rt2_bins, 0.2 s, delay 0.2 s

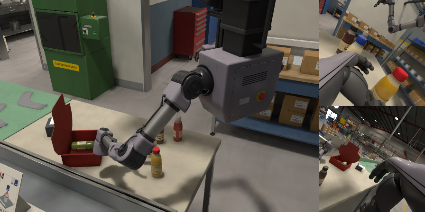R 533 -226 401, 8 44 -89, 34 83 44, 60, tips 15 9 124, 24 84 125, 5 84 125, -14 84 122, -36 85 110. L 214 330 111, -77 -53 -34, -57 82 0, 77, tips 15 -1 124, 25 -94 126, 5 -93 125, -15 -92 122, -38 -93 108. Base. Camera -730 755 966, 77 -41 -49, -48 -88 -1

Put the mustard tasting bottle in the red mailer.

0 128 128 128 128 128 128 96 128 128 128 128 128 128 128 128 128 128 128 128 128 128 128 115 118 121 128 128 128 86 128 125 128 128 130 128 128 130 128 128 130 128 128 130 128 128 128 128
